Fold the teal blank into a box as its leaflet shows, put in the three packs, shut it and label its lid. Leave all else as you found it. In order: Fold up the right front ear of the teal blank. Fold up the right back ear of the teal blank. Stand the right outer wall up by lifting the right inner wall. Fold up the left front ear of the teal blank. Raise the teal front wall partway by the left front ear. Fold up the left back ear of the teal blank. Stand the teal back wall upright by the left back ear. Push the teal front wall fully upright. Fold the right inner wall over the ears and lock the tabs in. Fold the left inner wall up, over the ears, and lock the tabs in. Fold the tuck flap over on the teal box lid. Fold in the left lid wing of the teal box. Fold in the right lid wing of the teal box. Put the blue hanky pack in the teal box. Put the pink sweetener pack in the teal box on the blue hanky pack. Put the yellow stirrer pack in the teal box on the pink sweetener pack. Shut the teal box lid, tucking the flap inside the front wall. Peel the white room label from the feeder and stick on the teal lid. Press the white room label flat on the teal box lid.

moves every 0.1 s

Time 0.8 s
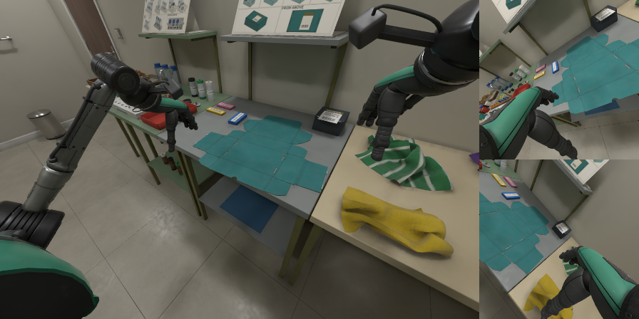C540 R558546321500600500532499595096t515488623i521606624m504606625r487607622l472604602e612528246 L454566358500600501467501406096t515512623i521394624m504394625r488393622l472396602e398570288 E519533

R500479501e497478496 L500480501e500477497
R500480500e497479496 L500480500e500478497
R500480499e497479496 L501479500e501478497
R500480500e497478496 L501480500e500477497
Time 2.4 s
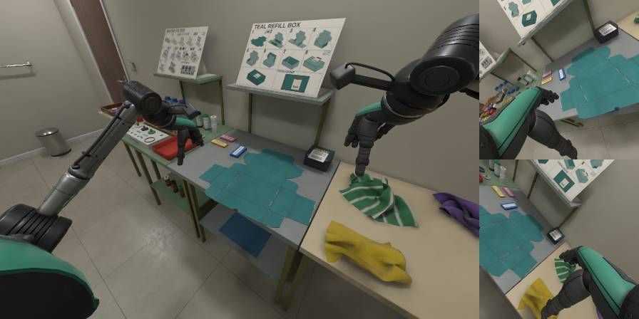C535 R561553331500600499533501595096t515488623i521606624m504606625r487607622l472604602e612530251 L458573368500600499467500406096t515512623i521394624m504394625r487393622l472396602e401570294 E519533

hold
R500498499
B503505498
B509513494
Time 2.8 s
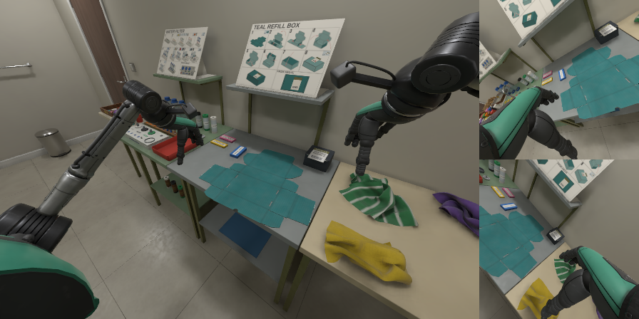C535 R561552331500600500533500594096t515488623i521606624m504606625r487607622l472604602e612530252 L458572369500600500467500406096t515512623i521394624m504394625r488393622l472396602e401570294 E519533

B515523489
B521532485
B526540481
B531547478
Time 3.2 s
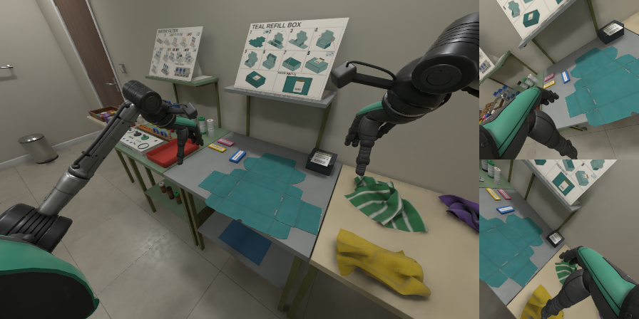C535 R561552331500600500533500595096t515488623i521606624m504606625r487607622l472604602e613530250 L458572369500600500467500406096t515512623i521394624m504394625r488393622l472396602e403570291 E519533

B534551476
B536554474
B537555473
B538555474
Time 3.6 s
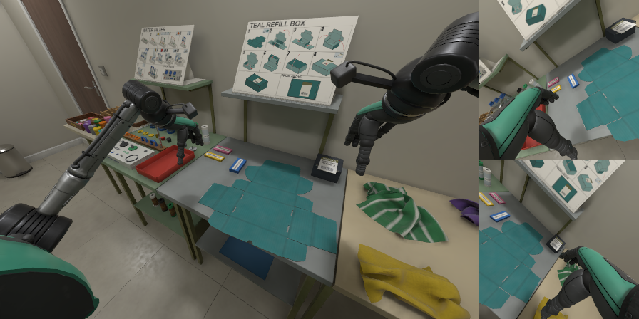C535 R561552331500600500533500594096t515488623i521606624m504606625r487607622l472604602e612530251 L458572369500600500467500406096t515512623i521394624m504394625r488393622l472396602e401570294 E519533

B536553475
B533550476
B530545478
B526538482
